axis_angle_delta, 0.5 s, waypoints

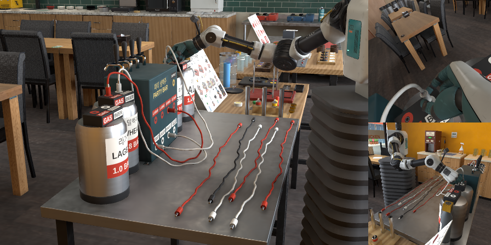R 596 -621 293, 72 39 -57, 43 -90 -9, 4, tips 15 34 124, 16 60 125, 7 45 62, -10 43 56, -22 42 50. Base. Camera 686 1329 630, -8 -95 -30, -100 8 0

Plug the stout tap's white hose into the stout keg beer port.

position: 0.0 0.0 -0.1; rotation: 0.55 0.84 -0.01 0.2; gripper: 0.1; thumb: 0.2 1.6 -0.5; index: 0.3 -1.4 -0.5; middle: 0.0 0.0 0.0; ring: 0.0 0.0 0.0; little: 0.0 0.0 0.0
base: 0.0 0.0 0.0
